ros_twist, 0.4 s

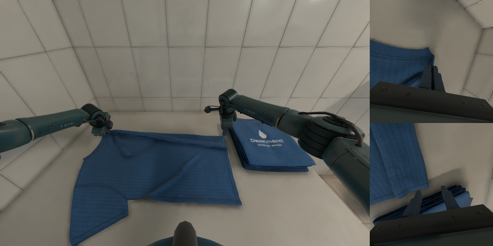R 655 -202 872, 26 -14 -96, 96 -6 27, 47. L 669 418 846, 49 21 -85, 87 0 50, 3. Base. Head 0 36. Camera 117 0 1302, 81 0 -59, 0 -100 0

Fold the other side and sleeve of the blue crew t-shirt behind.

right_twist: {linear: {x: 0.003, y: 0.007, z: -0.050}, angular: {x: 0.06, y: 0.30, z: 0.04}}
right_gripper: {position: 0.047}
left_twist: {linear: {x: 0.000, y: 0.000, z: 0.000}, angular: {x: 0.00, y: 0.00, z: 0.00}}
left_gripper: {position: 0.001}
cmd_vel: {linear: {x: 0.000, y: 0.000}, angular: {z: 0.000}}
head: {pan: 0.00, tilt: 0.00}
